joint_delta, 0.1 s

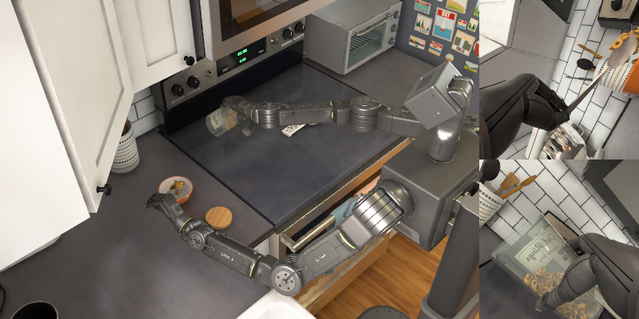R joints 83 -13 -85 37 13 -50 74, 754 112 191, 58 -1 -82, 81 7 58, 76, tips 13 -6 104, 17 84 105, 3 82 107, -11 83 103, -23 89 85. L joints 22 31 6 66 -6 14 9, 672 505 108, 86 39 -32, -43 26 -87, 0, tips 13 -33 104, 18 -43 106, 4 -43 105, -9 -41 102, -23 -40 92. Torso joints 784. Camera -360 982 1293, 57 -46 -68, -66 -75 -4

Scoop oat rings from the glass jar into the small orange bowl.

R500501500502500499500485t502550496i500474502m501476496r500498500 L491552439590506301521500t501476489i497520490m500504498r501507496l500500500
